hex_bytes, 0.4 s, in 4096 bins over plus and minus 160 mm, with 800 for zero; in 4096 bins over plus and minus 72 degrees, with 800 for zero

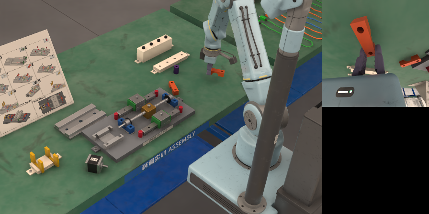R 246 1169 1671, 0 100 0, -26 0 -97, 19. Base. Camera 1217, 3 63 77, 100 -4 0

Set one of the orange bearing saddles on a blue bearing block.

53AC406237FA7F9967FFF800800800
